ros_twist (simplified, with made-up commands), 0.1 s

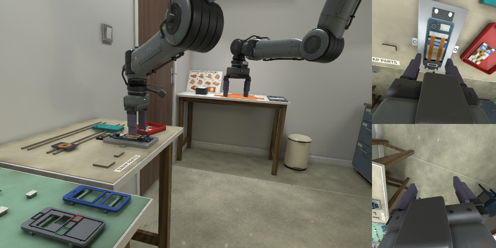R 461 -120 165, 0 0 -100, 0 -100 0, 94. L 300 340 53, 0 0 -100, 86 -51 0, 63. Base. Camera -488 376 268, 94 -26 -24, -25 -97 4

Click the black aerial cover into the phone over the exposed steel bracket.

right_twist: {linear: {x: 0.000, y: 0.000, z: 0.000}, angular: {x: 0.00, y: 0.00, z: 0.00}}
right_gripper: {position: 0.094}
left_twist: {linear: {x: 0.106, y: 0.175, z: 0.001}, angular: {x: 0.00, y: 0.00, z: 0.00}}
left_gripper: {position: 0.063}
cmd_vel: {linear: {x: 0.000, y: 0.000}, angular: {z: 0.00}}
